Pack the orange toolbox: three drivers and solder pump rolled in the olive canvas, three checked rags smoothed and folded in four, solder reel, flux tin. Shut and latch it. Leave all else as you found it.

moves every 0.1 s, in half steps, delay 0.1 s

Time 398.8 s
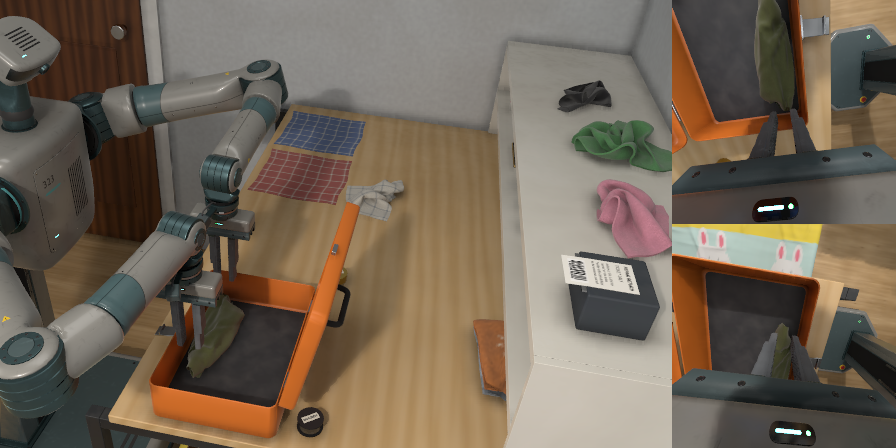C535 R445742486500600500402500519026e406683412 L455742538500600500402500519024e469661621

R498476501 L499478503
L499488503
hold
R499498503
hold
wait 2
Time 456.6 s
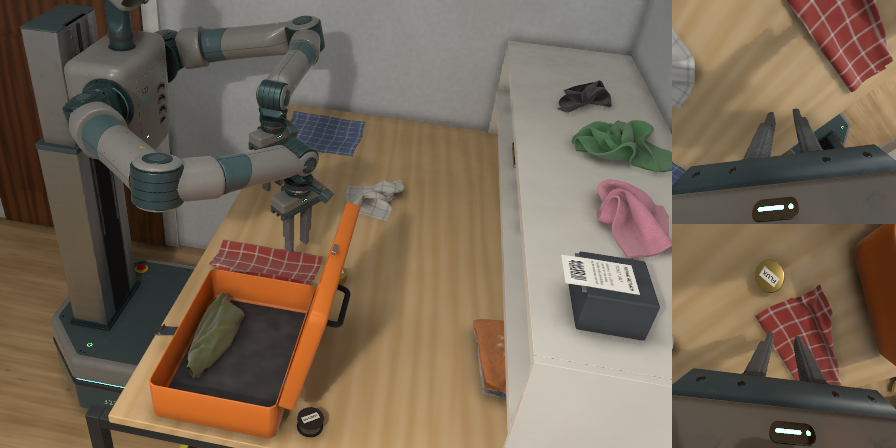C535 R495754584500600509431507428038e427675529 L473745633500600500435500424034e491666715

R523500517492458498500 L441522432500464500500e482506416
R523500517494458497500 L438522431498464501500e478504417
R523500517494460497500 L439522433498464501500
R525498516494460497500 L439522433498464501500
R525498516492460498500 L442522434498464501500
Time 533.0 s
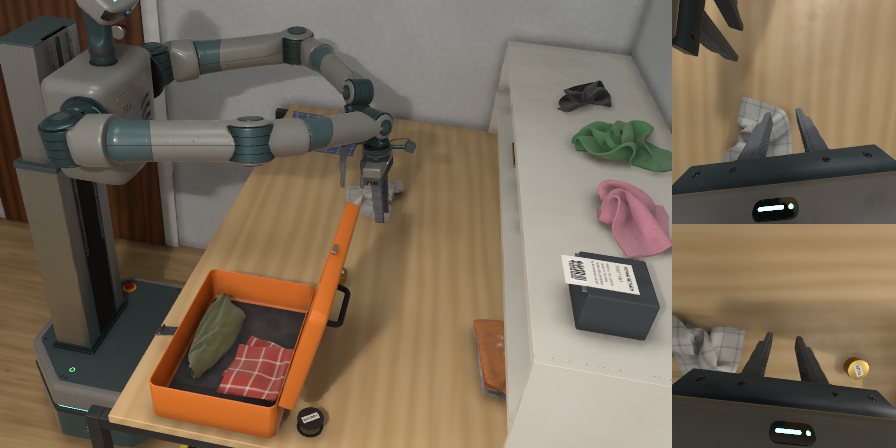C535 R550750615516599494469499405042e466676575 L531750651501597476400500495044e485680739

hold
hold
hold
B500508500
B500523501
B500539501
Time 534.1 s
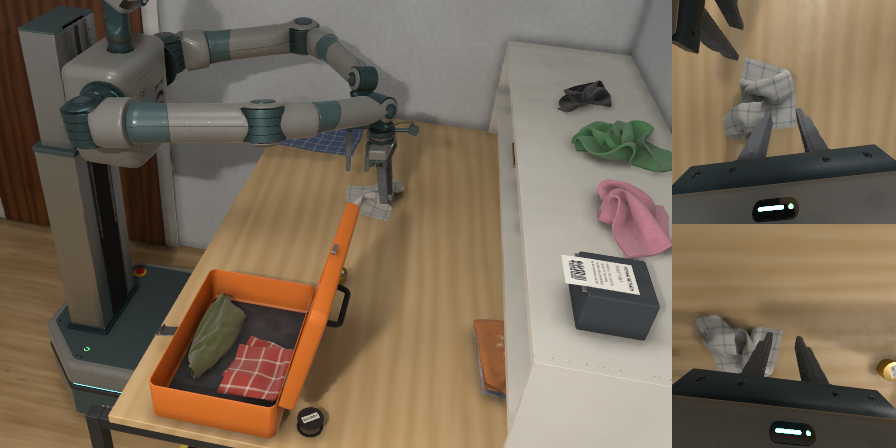C535 R556750644516599494470499404042e472676604 L537750679501597475400499495044e490680768

hold
hold
hold
hold
hold
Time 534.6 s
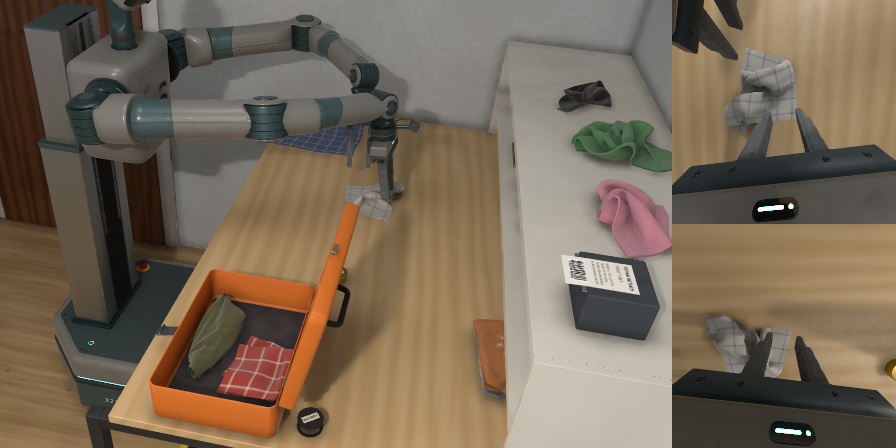C535 R556750645516599495470500405042e472676605 L537750680501597476400500495044e490680769

hold
hold
hold
R496502497 L496502497
R497508499 L497508499
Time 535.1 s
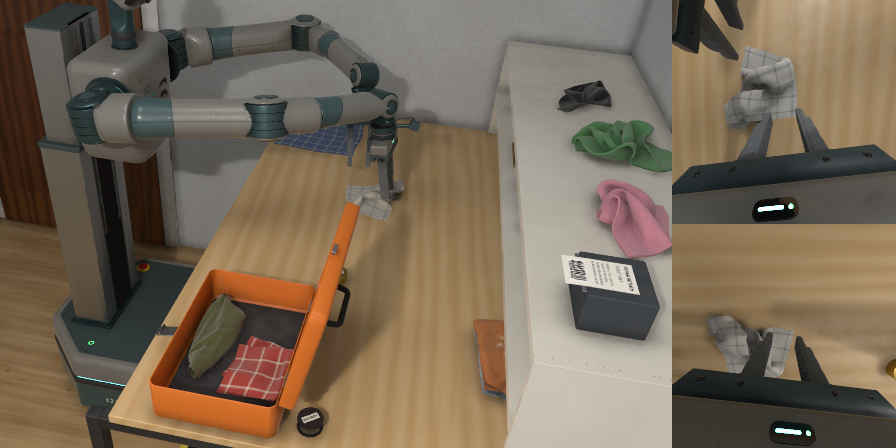C535 R556750645516599494470499405042e472676605 L537750681501597476400500495044e490680769

R498520501 L497520499
R499530498 L498532496
R499538498 L498540492
R501540497502502499500 L498544492
R499538498 L496542493
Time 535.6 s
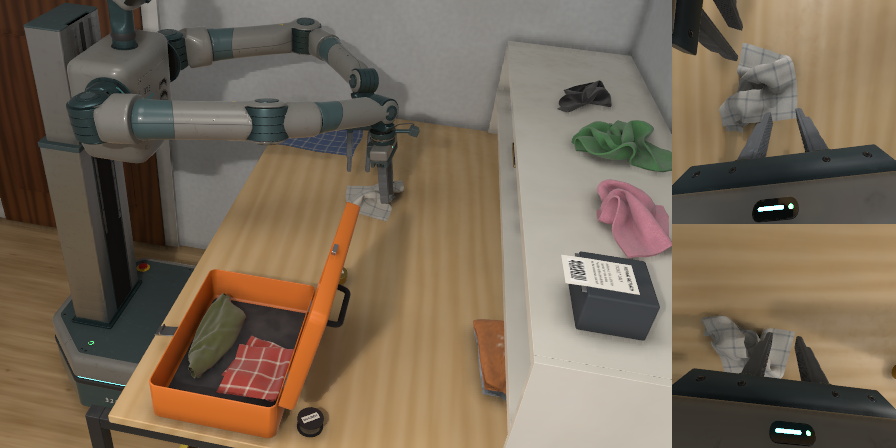C535 R556756645516599494470499405042e472680606 L537756680501597476400500495044e491684769

R499536498 L497538495
R499530498 L498530496
R497524499 L498524496
R496518497 L497518499
R496516497 L497514499
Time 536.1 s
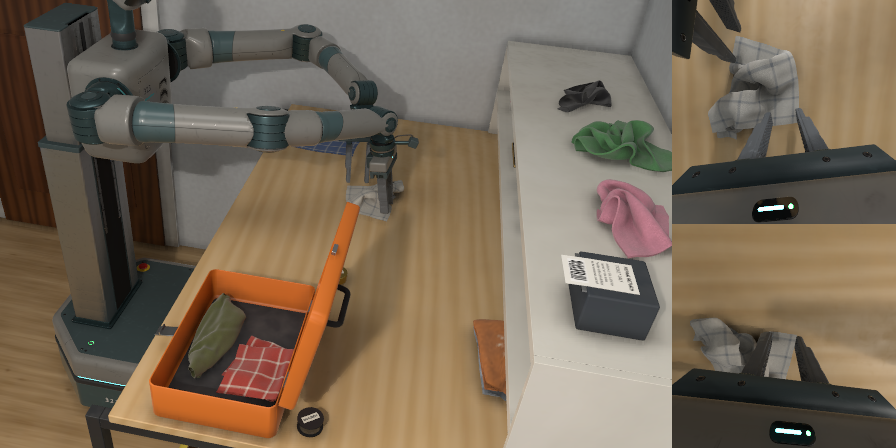C535 R557764645516599495469500405042e473685606 L537764680501597476400500495044e491688768

R496514497 L497514499
R497514499 L497514499
R497512499 L499514498e502506492
R497512499 L499512498
R496508497 L499508498
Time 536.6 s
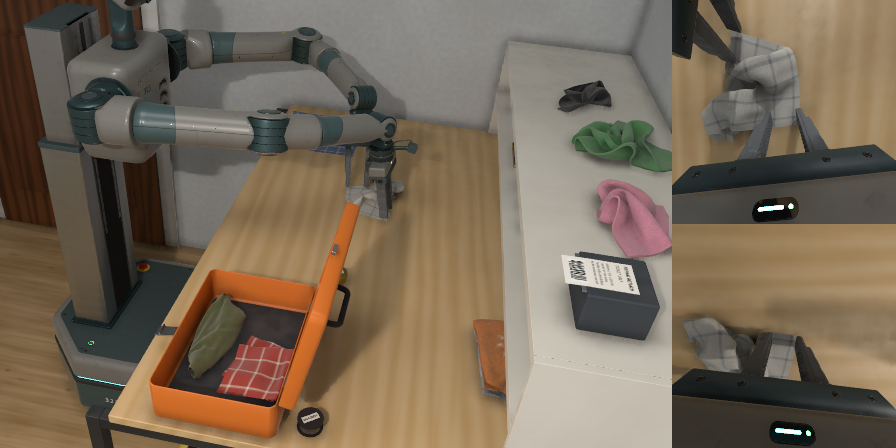C535 R557768645516599495469500405042e473686606 L537768680501597475400500495044e491690768

R496506497 L497504499
hold
L497498499
hold
hold
hold
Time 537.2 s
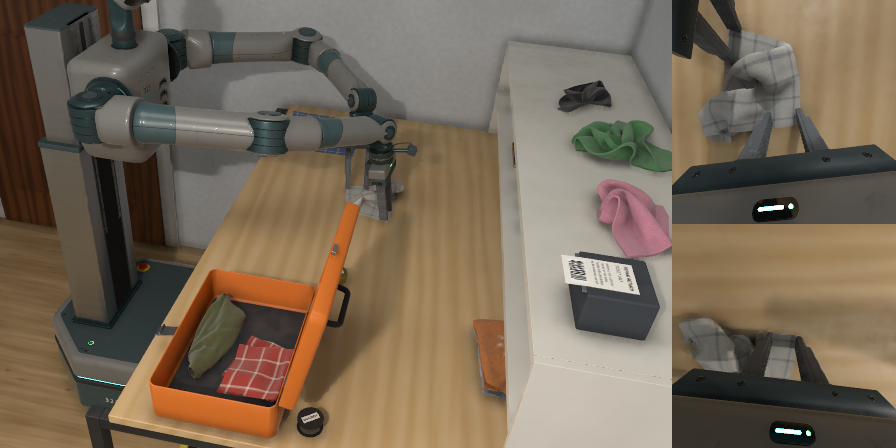C535 R557769646516599495469500405042e473687606 L537768680501597476400500495044e491690768

hold
R496498500
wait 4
R497502499 L498500496
R499504498 L498504496
R499508498 L498508496
R499508498 L498508496
hold
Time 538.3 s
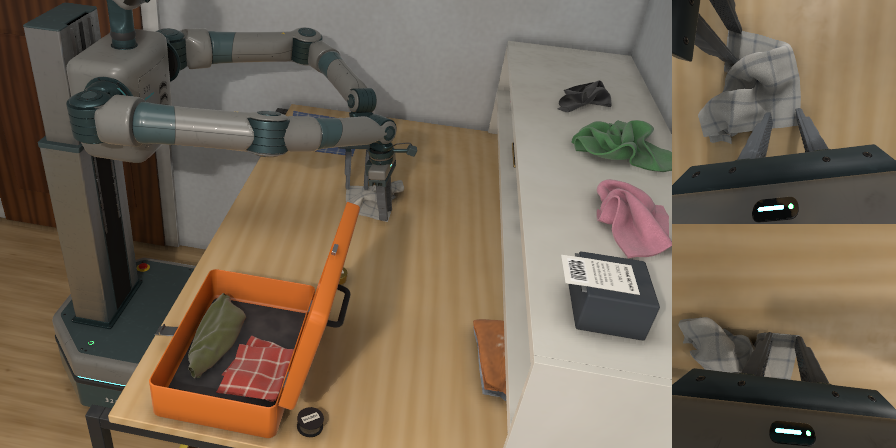C535 R557769645516599495469500405042e473688607 L537769680501597476400500495044e491690767

hold
R499508498499500498490 L496508497500502500490
R499508498499500498490 L496508497500502500490
R497508499500500500490 L497508499500500500490
R496508497500500500490 L497508499501500502490
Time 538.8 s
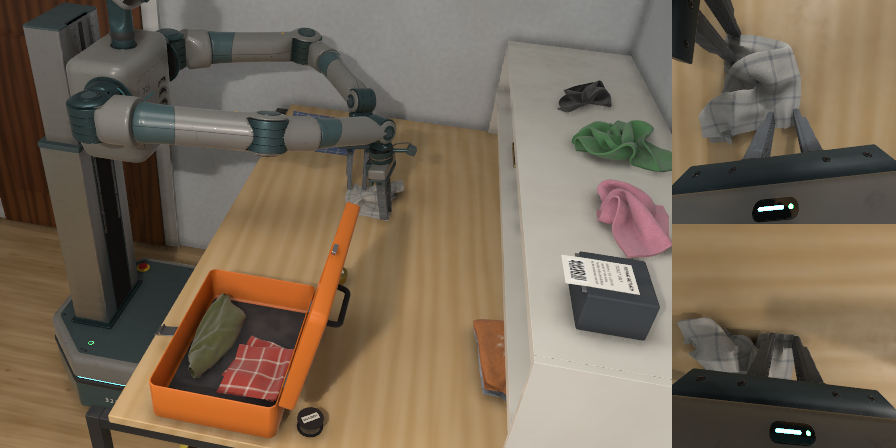C535 R557769645517598495470500405023e473688607 L537769679502597475400500495024e491691767

R496506497500500500490 L497508499501500502490
hold
hold
L497508499500500500497
hold
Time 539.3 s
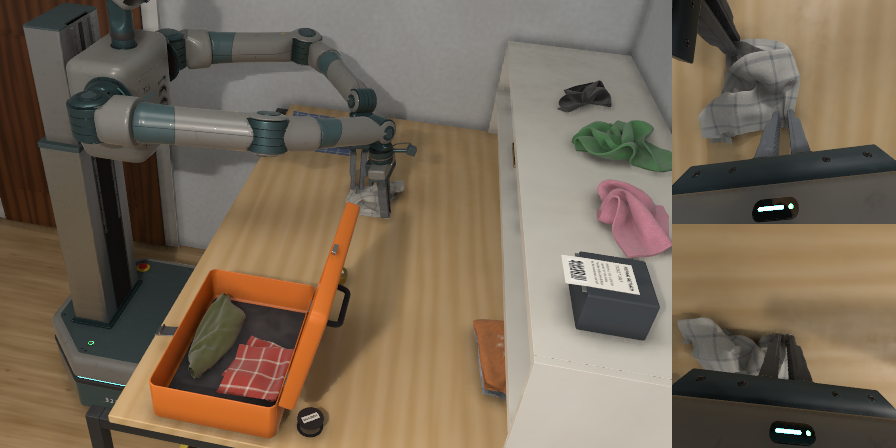C535 R557769645517598495469500405013e473688607 L537769679501597476400500495012e491691767

R497508499
L497506499
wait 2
R496504497 L496504500
R496502497 L496502500
L496500500
hold
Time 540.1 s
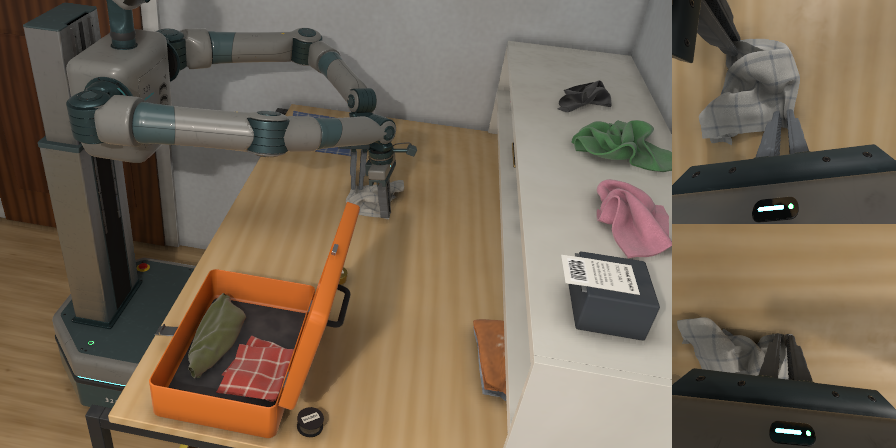C535 R557769645517598495470500405013e473687606 L537769679501597476400500495012e491690767

hold
R497500499500500500494 L497500499500500500494
R497500499500500500494 L497500499500500500494
R496502500500500500495 L497500499500500500495
hold
hold
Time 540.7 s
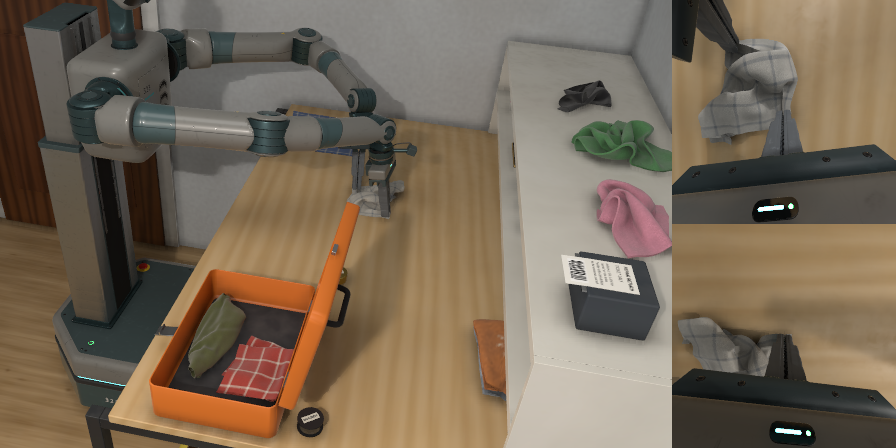C535 R557769645517598494469500405003e473687606 L537769679501597475400500495002e491690768

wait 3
R496498497500502500500 L498498501
R494494497500504500500 L498492501
R490484494500508500500 L497484504
R488474491502512499500 L497474504
R485464490502514499500 L496468505502500499500
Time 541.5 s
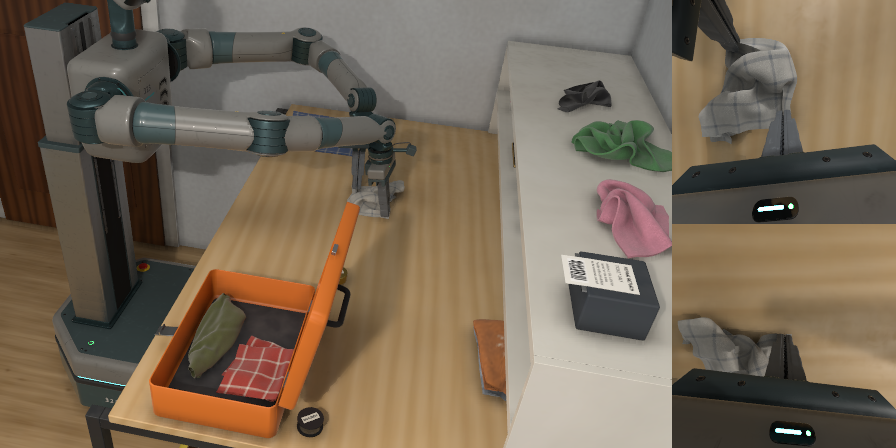C535 R556767645516598494466500406003e473686605 L537767680501597475400500495002e491690768

R485462490500516500500 L496464505
R484460491501516502500 L496464505
R484462491501518502500 L497464506
R482460487500522500500 L497462506501502502500
R478458485500526500500 L496458505
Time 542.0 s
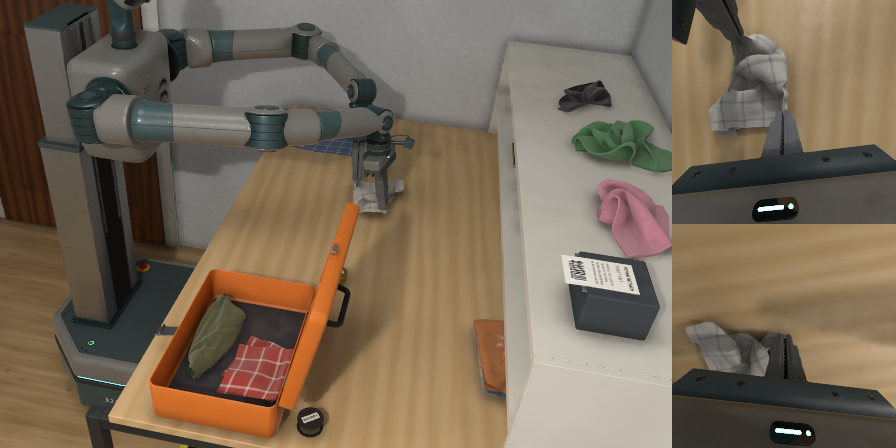C535 R553760643515599493455500411003e472680601 L536760681501597476400500495002e490686770

R472456481500532500500 L495456503501504502500
R468452479501536502500 L494454501500506500500
R464450476501540502500 L494452501500508500500e500476496
R463450477501542502500 L494450501500508500500
R462450475500542500500 L492450502500508500500
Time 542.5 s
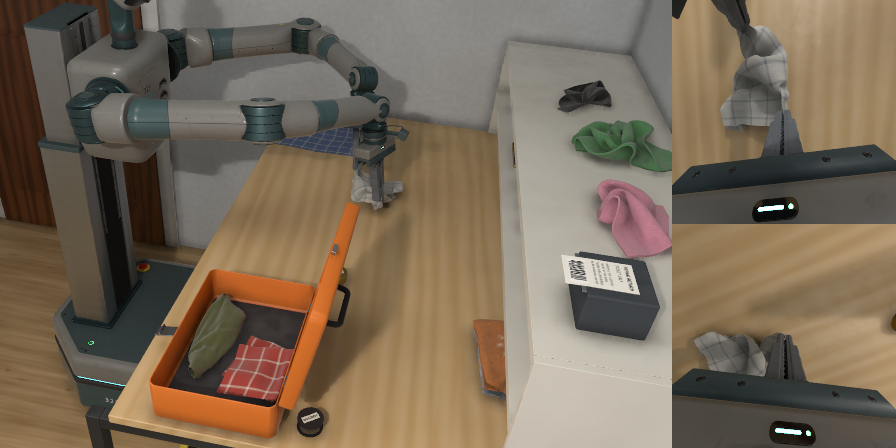C535 R548750639513599489434500425003e470672596 L536751682500597476400500499002e490681770

R463450474498542501500 L494450501500508500500
R463452477500542500500 L491450500500508500500
R463452477501544502500 L494450501500510500500
R463450477501542502500 L493450499500510500500
R462448475499542503500 L492450498503508501500
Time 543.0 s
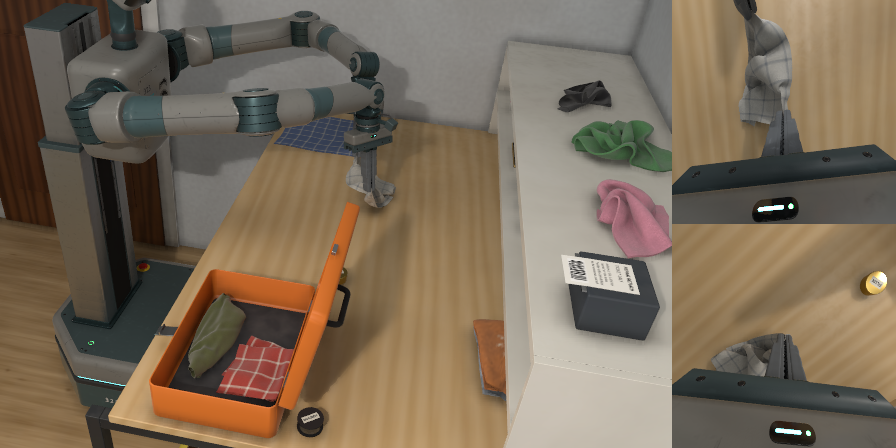C535 R540740634509599486414501450003e467664590 L535740683498597476400500506002e489676771

R461448478500540500500 L491448496502508499500
R461446478500540500500 L490444494500508500500e501472486
R460444481500538500500 L489442492500508500500e500470487
R460444481500536500500 L490442490500506500500e500470484
R459444483501536502500 L492442489500506500500
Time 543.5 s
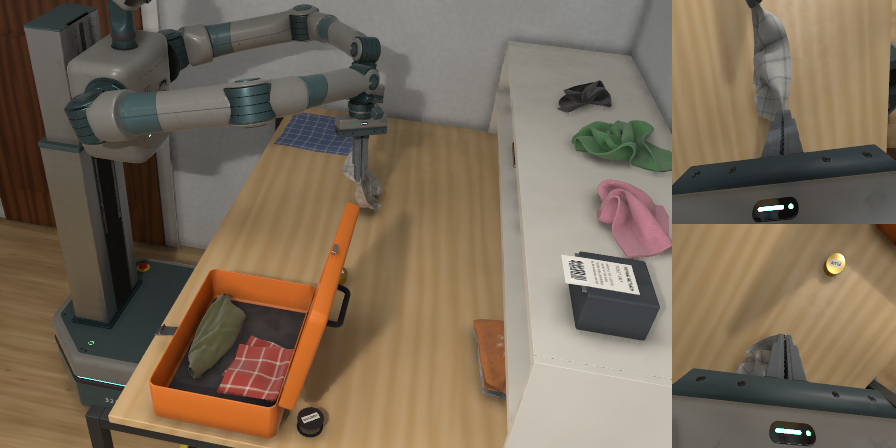C535 R531727629504599483402501480003e463656585 L533727682497597476401500512002e489670769

R459444483501536502500 L490444490500508500500
R461442482499536503500 L490442490500508500500
R461444482498536501500 L489442488500508500500
R461446482498534501500e483466493 L489444488500506500500
R465452485500532500500e481468490 L490450490500506500500
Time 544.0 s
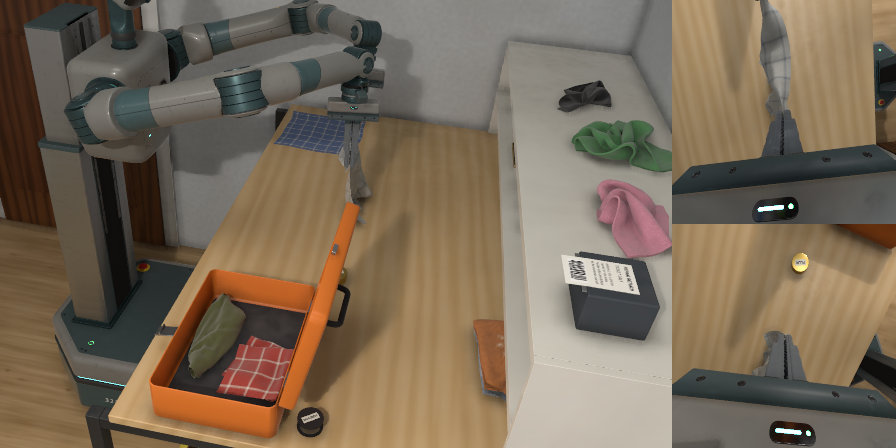C535 R523716626499598483400500507003e459648582 L531715679496597477402500517002e489664766

R471462488500524500500 L492462493
R479472491500516500500 L494474494
L496484497500502500500
R495494498500504500500
hold
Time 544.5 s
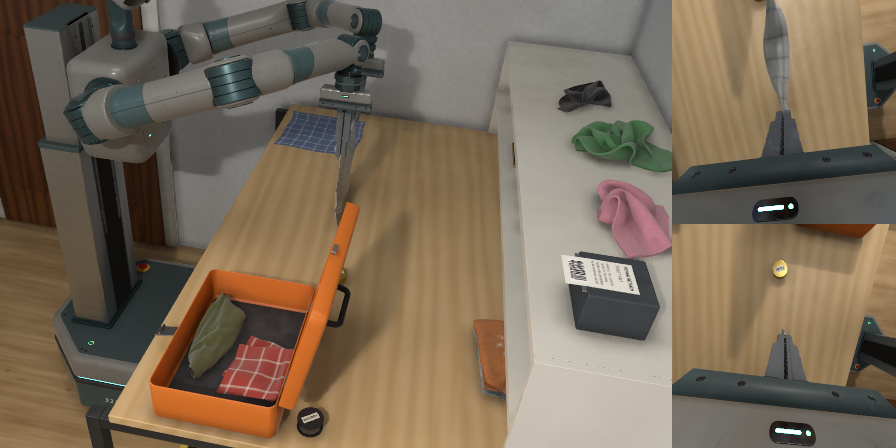C535 R520710624497599483402500519003e456644580 L531710678495597477402500519002e489662764

hold
hold
hold
hold
hold
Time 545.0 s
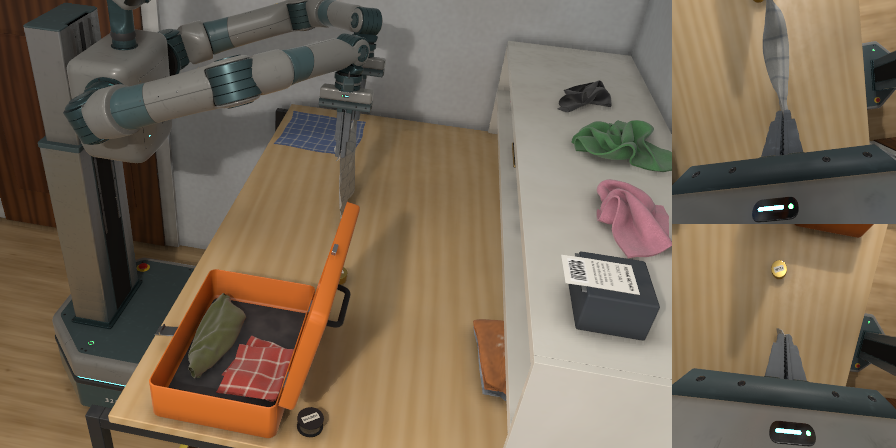C535 R520710624497599483402500519003e456644580 L531710678495597477402500520002e489662764

L498498501
hold
hold
hold
hold
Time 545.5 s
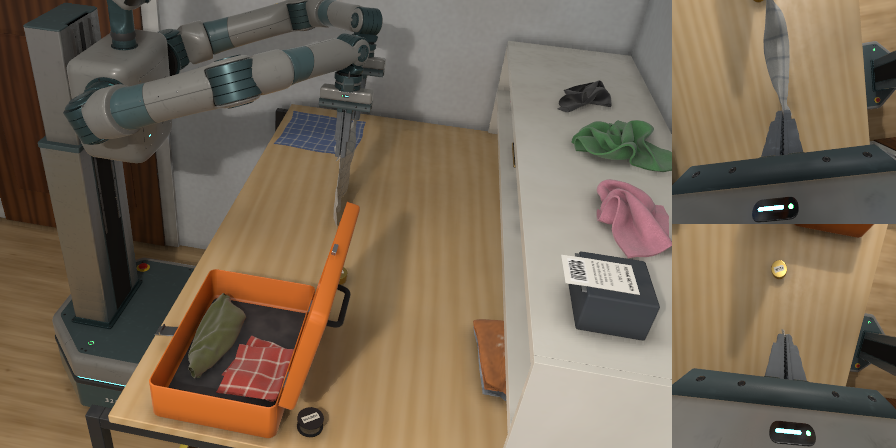C535 R520710624497599483402500519003e456644580 L531710679495597477402500520002e489662764

hold
hold
hold
hold
R501498497 L500498500
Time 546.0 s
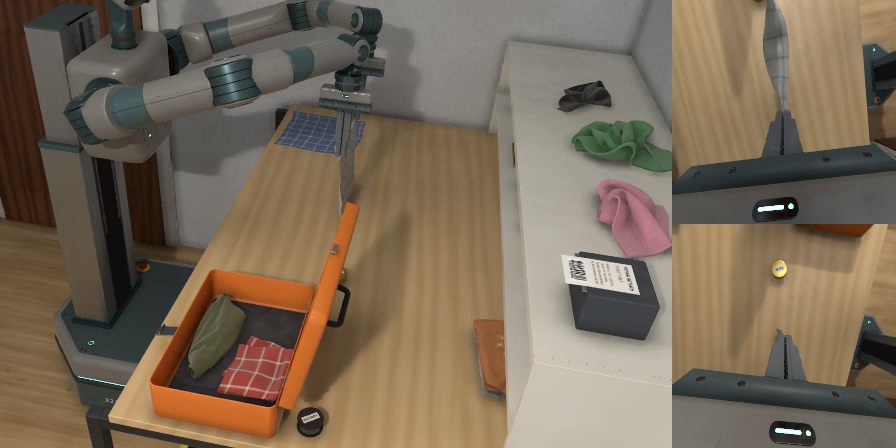C535 R520710624497599483402500519003e456644580 L531710679495597477402500520002e489662764

R504498495 L504498500
R512498493 L513498500
R519498492 L520498499
R524498489 L525498500
R526498489 L528500501e505498479
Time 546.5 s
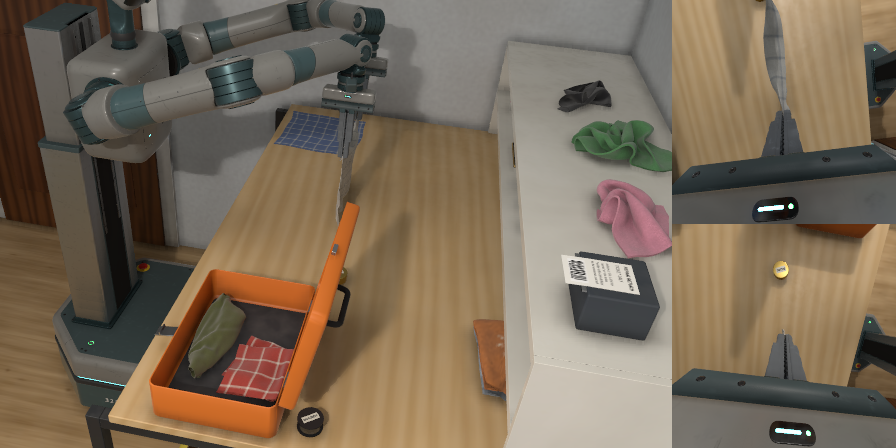C535 R523710623497599483402500519003e457645582 L534710678495597477402499520002e489662762

R525500487 L526500502
R521502489 L521500500501498497500
R510504493 L507504501
R496508497 L496508502
R482512501 L484514504
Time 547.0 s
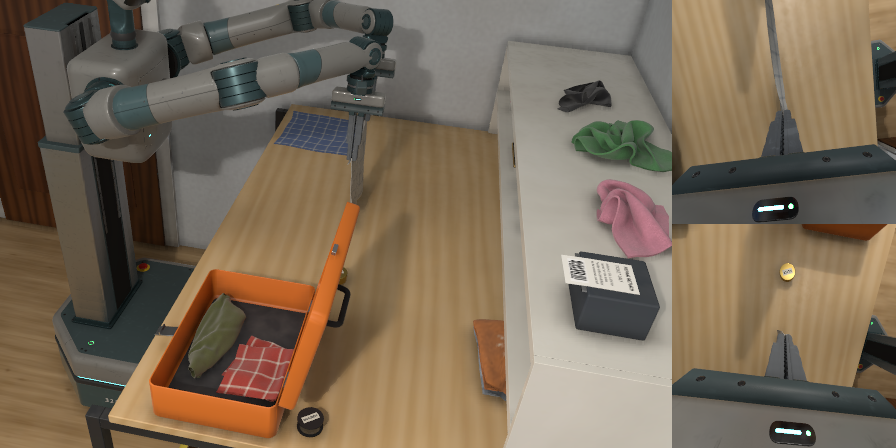C535 R527711621497599483402500519003e459646583 L538711679496597477402500519002e490662761

R472518504 L473516505
R466522505 L467522506
R460526506 L461526507
R456532508 L457532509
R454536507 L455536508
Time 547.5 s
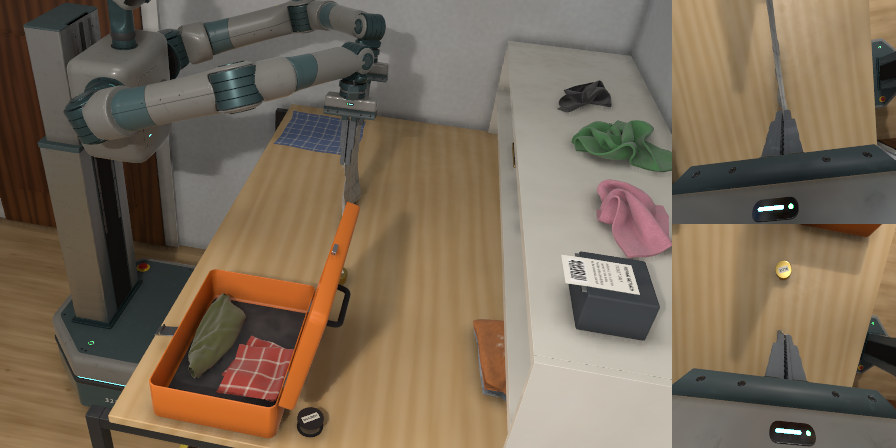C535 R521716622497599483402501519003e457647578 L532716680496597477402501519002e489665767

R452538508 L453538509
R452538508 L451538510
R450538509 L451538510e493518529
R450540509 L451540510e492514527
R450540509e497510486 L451540510
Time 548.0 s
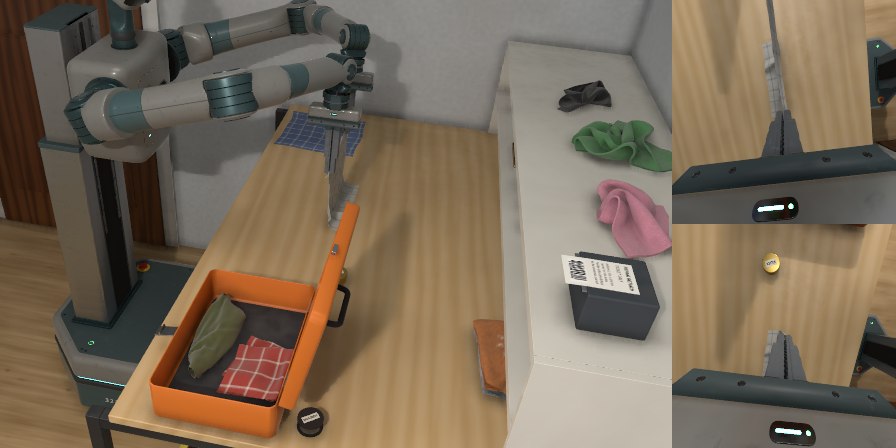C535 R510725624497599483402501519003e455649572 L522725682496597477402501519002e487669774

R452540508 L450538509
R452538508501500502500 L451538510499502503500
R450540509500500504500 L450540509500502504500
R450540509502500508500 L453540509502500508500
R450540509501502511500 L453540509503500510500
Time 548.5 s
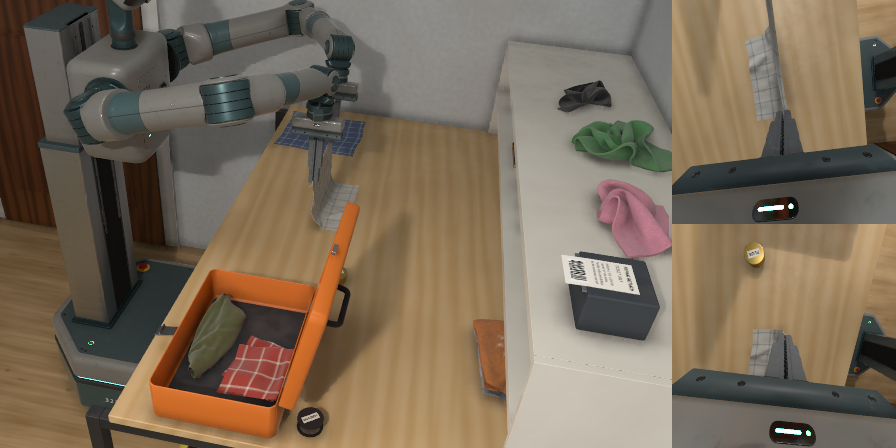C535 R500734626495598483402499519003e455651569 L511734684494597477402499519002e485673780

R450540509502502512500 L451540510504500512500
R450542509503500514500 L450540509502500512500
R450542509503500514500 L448542510503500514500
R450540509503500514500 L450542509503500514500
R450540509503500514500e508526498 L450540509503500514500
